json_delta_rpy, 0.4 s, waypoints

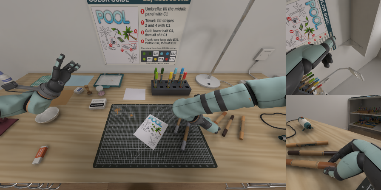R 501 -329 19, 38 -67 -64, -87 -49 0, 2, tips 13 30 104, 14 51 106, 5 37 54. L 565 240 270, -23 -86 46, -97 18 -15, 0, tips 55 -80 67, 19 -57 83, 5 -59 87. Base. Head 0 23. Camera 276 1 430, 72 0 -69, 0 -100 0

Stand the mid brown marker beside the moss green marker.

{"right": {"position": {"x": 5.2, "y": 9.4, "z": 73.4}, "rotation": {"roll": 4.0, "pitch": -3.3, "yaw": -1.5}, "grip": 0.00, "thumb": {"thumb_x": 0.8, "thumb_y": 12.3, "thumb_z": -3.7}, "index": {"index_x": 1.2, "index_y": -12.0, "index_z": -4.1}, "middle": {"middle_x": 0.0, "middle_y": 0.8, "middle_z": -0.6}}, "left": {"position": {"x": -0.7, "y": 0.3, "z": 0.1}, "thumb": {"thumb_x": -0.2, "thumb_y": -0.1, "thumb_z": 0.1}, "index": {"index_x": -0.2, "index_y": -0.6, "index_z": 0.1}, "middle": {"middle_x": 0.0, "middle_y": -0.3, "middle_z": 0.3}}, "base": {"forward": 0.1, "left": 0.1, "turn_left": 0.0}}
